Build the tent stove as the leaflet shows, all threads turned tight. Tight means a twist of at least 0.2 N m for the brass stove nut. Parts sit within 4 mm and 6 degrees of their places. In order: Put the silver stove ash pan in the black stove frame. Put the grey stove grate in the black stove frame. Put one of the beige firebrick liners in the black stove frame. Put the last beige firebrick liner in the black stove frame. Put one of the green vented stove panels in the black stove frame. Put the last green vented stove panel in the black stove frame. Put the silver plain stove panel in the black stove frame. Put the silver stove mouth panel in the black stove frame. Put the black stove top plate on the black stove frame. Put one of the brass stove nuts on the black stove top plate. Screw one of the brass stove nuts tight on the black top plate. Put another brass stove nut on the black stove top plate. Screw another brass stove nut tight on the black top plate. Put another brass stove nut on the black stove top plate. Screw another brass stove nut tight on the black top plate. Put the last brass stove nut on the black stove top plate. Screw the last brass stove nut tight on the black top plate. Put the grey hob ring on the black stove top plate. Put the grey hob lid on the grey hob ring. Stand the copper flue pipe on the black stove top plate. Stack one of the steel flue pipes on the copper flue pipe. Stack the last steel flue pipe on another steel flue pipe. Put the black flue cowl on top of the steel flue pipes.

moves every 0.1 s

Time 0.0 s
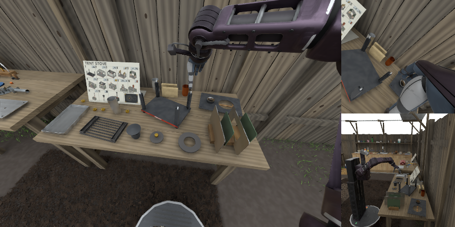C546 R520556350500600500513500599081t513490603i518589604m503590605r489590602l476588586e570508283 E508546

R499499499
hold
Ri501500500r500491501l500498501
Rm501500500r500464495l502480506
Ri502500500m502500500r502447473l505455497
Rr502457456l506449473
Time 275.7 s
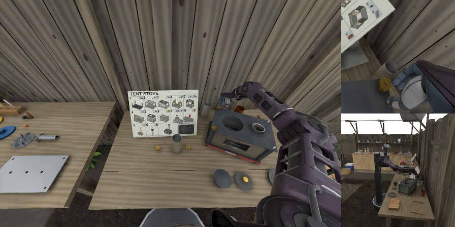C546 R579617378500600500462500592024t513521605i517558605m503557605r489558602l476560592e594569292 E488546

Rt500487502i501515502m500510502r501491495l501495499
Rt500477500i502522501m501522502r502477479l505481490
Rt500474498i502525498m502527500r502478465l506473474
Rt500480497m502522498r502487463l504481465
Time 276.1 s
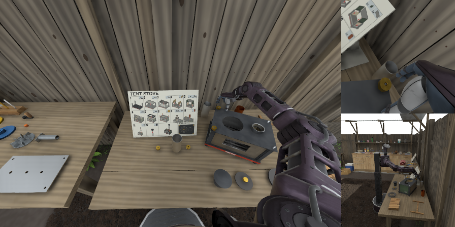C546 R579617378500600500462500592066t512500606i519580607m504578607r491536581l481540581e594569292 E488546

Ri501509498r501497478l501493472
Rl500499486
Rr500500498l500500496
R498499499t500505501i500495501m500494500r500501497l500500496
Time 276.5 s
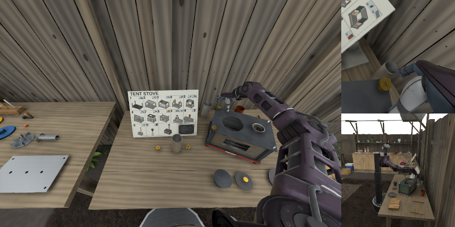C546 R579617378500600500462500592081t512490603i520588605m505589605r492533558l482532553e594569292 E488546

R493499497t500512501i500488500m500488500
R488500495t500514501m500488500
R486500494t500512500i500493499m500488500
R487500494t500512500i500491499m500488500
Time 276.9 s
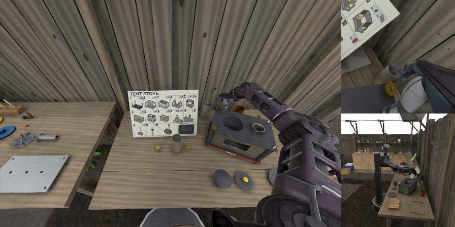C546 R575617377500600500462500592057t513505605i520575605m505574605r492534556l482533550e595569291 E488546

R491499496t500511500i500488500m500488500
Rt500505500i500497500m500499500r500500499
R498499499t500503500i500497500m500496500
Rt500502500i500498500
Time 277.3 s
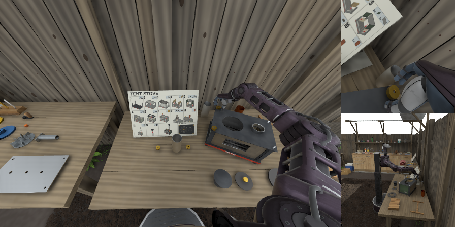C546 R574617377500600500462500592041t513513605i520567605m505566605r492534555l482533550e595569290 E488546

Rt501509499i500493500m500493499r500500498l500500499
Rt500503500i500498500m500499500r499500500l501500500
Rt500509498i500495499m500495499r500500499l500500499
Rt500497500i500501500m500501500r500500501l500500501
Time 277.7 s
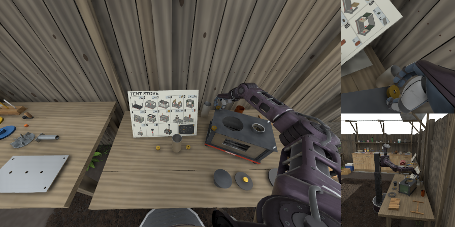C546 R574617377500600500462500592031t513519604i520562605m505562605r492534554l482533549e595569290 E488546

hold
Rt500495501
R499501499
R499503499
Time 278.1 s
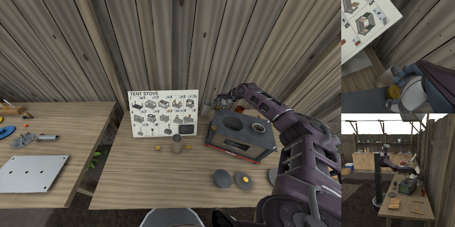C546 R574617377500600500462500592036t513515604i520563605m505563605r492534555l482533550e595569290 E488546

hold
hold
hold
Rt500507500i500494500m500495501
Rt500513500i500488500m500489501
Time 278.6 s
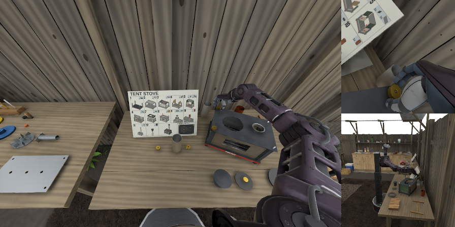C546 R574618377500600500462500592029t513518605i520560605m505561605r492534555l482533550e595570290 E488546

Ri500488500m500488500
Rt501510498i499496499m500496498l500500499
Rt502524490i498492496m499492495r500500498l501500498
Rt504537480i498485493m499485491
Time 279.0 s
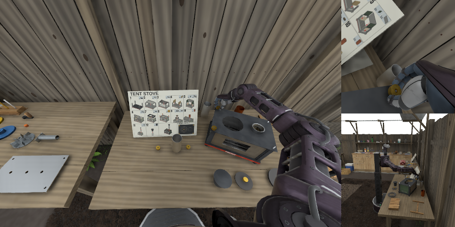C546 R574618376500600500462500592018t513524605i519554605m505555605r492534555l482533549e595570290 E488546

Rt505537479i498483493m499484492r500500498l501500498
R499498501501500500500t505537479i498483493m499483491r500500498l501500498
R499498501501501500500r500500498
R499498501501505500500t504536479r500500498l500500498
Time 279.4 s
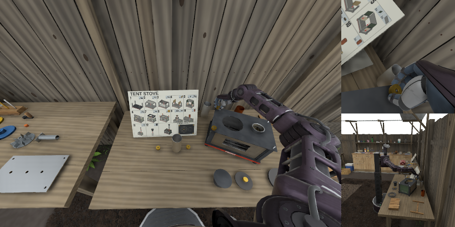C546 R574618376500600500462500592015t513526604i521553604m502555604r492534552l483533547e595570290 E488546

R500498501500510500500t504535480r500500498l500500498
R499498502500513500500t503534481i496485493m503486493r500500498
R498498502501514500500t503532483r500500498l500501498
R499498502501514500500t504532483i496485494m502487494r500500498
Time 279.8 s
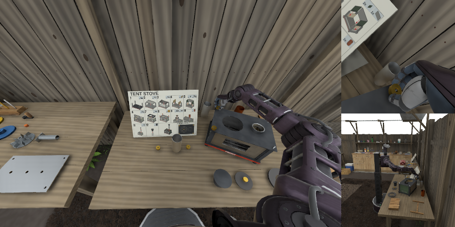C546 R574618376500600500476500597015t512526604i521553604m504554604r492534550l482533545e596570290 E488546

R499498501501514500500t505532483
R499498501500514500500r500501499l500501499
R500498502500513500500
R500498502500509500500e500496501
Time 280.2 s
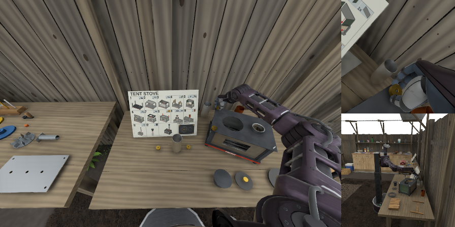C546 R574618376500600500495500600015t509526603i520552604m503554604r492535548l482534543e596570289 E488546

R500498502501505499500t509532483r499501499l500501499
hold
hold
hold
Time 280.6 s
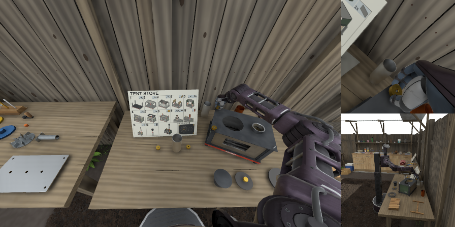C546 R574618376500600500497500600015t509525603i520552604m503554604r491535547l482535542e596568290 E488546

R501498501500508500500
R501498501500514500500
R502498501501513500500
Rt510532484r500501500
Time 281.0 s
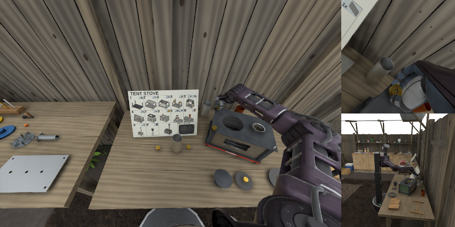C546 R574618376500600500509500600015t509526603i520552604m503554604r491535547l482535542e596569290 E488546

hold
hold
R501498501500509500500
R501498501500515500500
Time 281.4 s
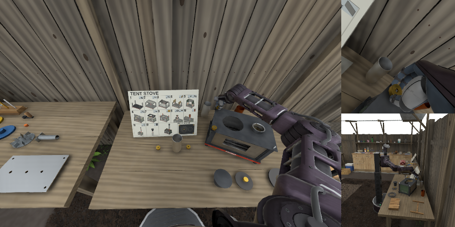C546 R574618376500600500516500599015t510526603i521552604m503554604r491536547l482535542e596569290 E488546

R501498501500514500500
hold
hold
Rt511532484
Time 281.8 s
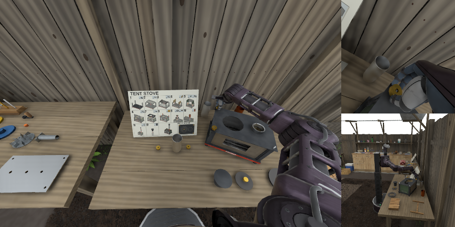C546 R574618376500600500524500597015t509526603i520552604m503555604r491536547l482535542e595569291 E488546

hold
hold
R502498501500508499500
R502498501500514499500
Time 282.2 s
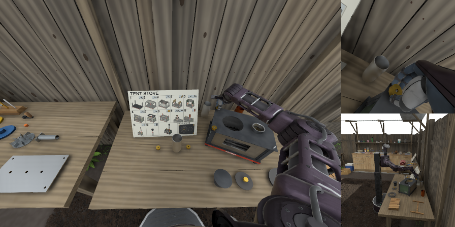C546 R574618376500600500529500596015t510525603i521552604m503554604r491536547l482535542e595569291 E488546

R502498501501513499500
R502498501501507500500
Rt511532483i497485493m501487494
hold
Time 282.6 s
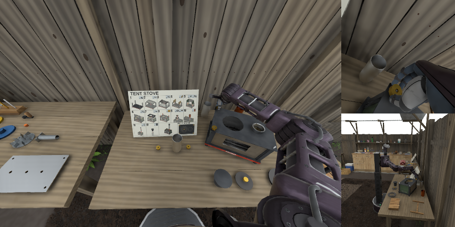C546 R574618377500600500537500593015t510525603i521552604m504555604r491536547l482535542e594570292 E488546

hold
R501498501500507499500
R501498501500512499500t512533482i496485493
R501498501500511500500
hold
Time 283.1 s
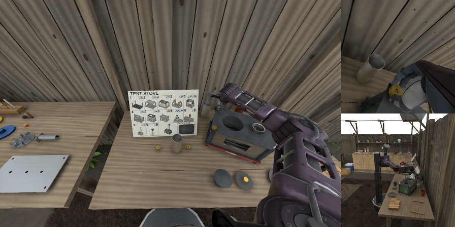C546 R574618377500600500545500589015t510525603i521552604m504555604r491536547l482535542e592571294 E488546

R502498500
Rt513534481i496484493m501486493
hold
hold
R502498500501504499500
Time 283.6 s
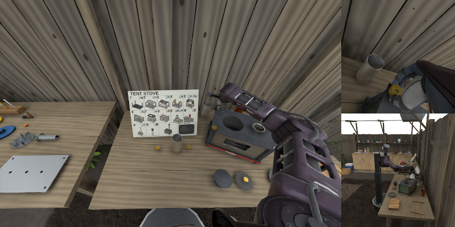C546 R574618376500600500546500589016t511525604i520552604m506555604r491536547l482535542e592571294 E488546

R502498500501507499500t512536480
hold
R502498500500504500500
hold
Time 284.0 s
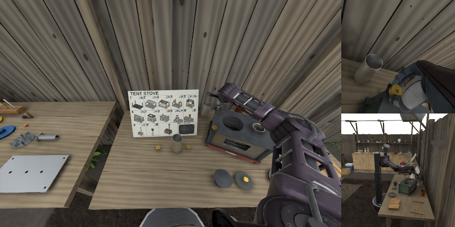C546 R574618377500600500551500586016t511525604i520552604m506555604r491536547l482535542e591571294 E488546

hold
R502498500500504500500
R502498500500507500500
Rt513536480
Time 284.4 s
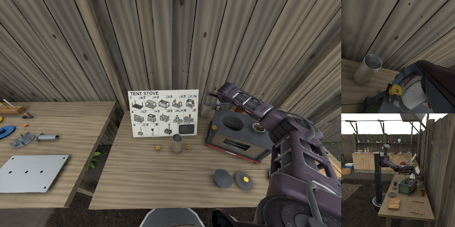C546 R574618377500600500555501584016t511525604i520552604m506556604r491536547l482535542e591571295 E488546

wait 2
Rt508520493i498491497m499492497
R502497500t499500500i500499500m500499500
Rt500498500i500502500m500502500
Rt500497500i500504500m501504500
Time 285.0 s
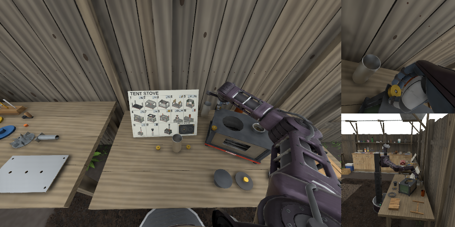C546 R574618377500600500556500583021t510521604i521554604m506556604r491536547l482535542e590571295 E488546

Rt501493499i500508500m500508500r500500501l500499501
Rt502493500i500508501m500505501r500500503l500498504
Rt502495500i499505501r500499504l500499503
Rt501499501r500498505l501498503
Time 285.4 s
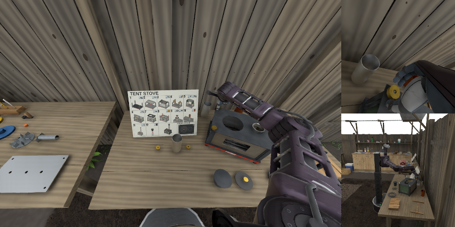C546 R574617377500600500556500583035t512515604i520562605m506562605r491536550l482534545e590571295 E488546

Rm499500500l501499504
Rt500501500r500500502
Ri500501500r500500502
Rl500500501
Rl500500501
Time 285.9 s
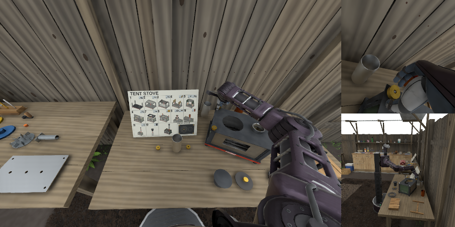C546 R574617377500600500556500583035t512515604i520563605m505562605r492534555l482532550e590571295 E488546

R499499499r500500501
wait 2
R499494499
R499489499
R499487499e502492500
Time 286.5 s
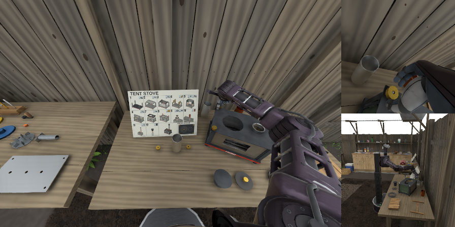C546 R574615377500600500556500583035t512515604i520563605m505562605r492534555l482532550e590570295 E488546

R499488499e502491501
R500492499
hold
hold
hold
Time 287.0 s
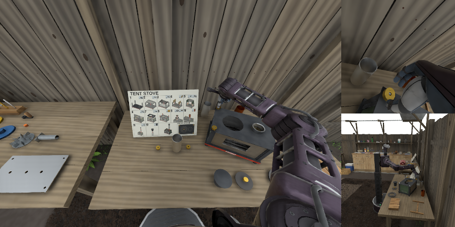C546 R574613377500600500556500583035t512515604i520563605m505562605r492534555l482532550e591568295 E488546

Ri500501500
Rt500494501i500508501m500505501r500500503l500500501
Rt500485501i499516501m500513501r500499520l501498512
Rt500478500i498522499m499521501r498518541l499508532
Rt501480498m498521499r497546543l495536539
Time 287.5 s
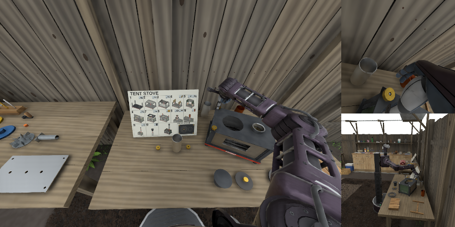C546 R574613377500600500556500583071t512497605i519583606m505579607r490540588l483534574e591568295 E488546

Ri499510498m499515499r497555525l493553523
Rm499507499r500538505
Rr501517497l499522495
Rl500509496
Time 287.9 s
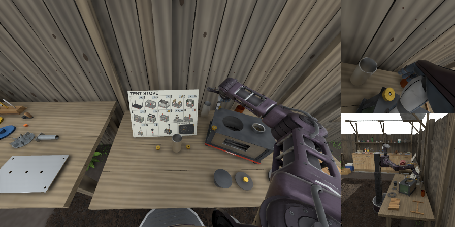C546 R574613377500600500556500583081t513490603i518589604m503590605r489589602l476584588e591568295 E488546

R495495497t500516501i500489501m500488500r500490499l501487504
R489486494500498500500i500488501r500488500l501491504e502490501
R475481488501495500500t499514500i500487500m500489499r500488500l500489503e504481501
R459481479501492500500t499511500i500489500m500488500r500487500l500497500e504477501
